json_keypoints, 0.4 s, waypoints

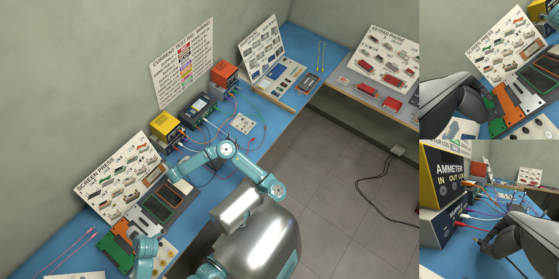R 658 -129 45, 51 -11 -85, -22 -98 0, 0, tips 16 36 124, 16 57 125, 7 44 64. L 470 309 224, 1 -3 -100, -100 -7 0, 11, tips 15 -28 124, 15 -65 126, 6 -43 74. Base. Camera 51 343 1474, 34 -41 -85, -77 -63 -1
{"right": {"points": [596.5, -115.7, 146.8, 659.9, -119.3, 44.5, 655.6, -138.8, 44.5], "thumb": [15.5, 36.1, 124.2], "index": [15.9, 57.5, 125.1], "middle": [6.5, 44.0, 63.7]}, "left": {"points": [469.2, 313.5, 344.0, 454.4, 308.4, 224.0, 485.3, 310.5, 224.1], "thumb": [15.4, -28.2, 124.3], "index": [15.2, -65.3, 125.9], "middle": [6.2, -43.3, 74.1]}, "base": [0.0, 0.0, 0.000]}

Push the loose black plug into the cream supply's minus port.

{"right": {"points": [631.8, -145.3, 148.4, 695.7, -130.2, 47.5, 697.3, -150.3, 47.5], "thumb": [16.0, 44.0, 122.0], "index": [17.1, 49.6, 122.3], "middle": [6.5, 44.8, 63.0]}, "left": {"points": [469.3, 313.1, 343.5, 454.0, 308.2, 223.6, 485.7, 310.3, 223.6], "thumb": [15.6, -28.0, 124.1], "index": [15.1, -65.8, 125.5], "middle": [6.0, -43.5, 73.9]}, "base": [0.2, 0.0, 0.001]}
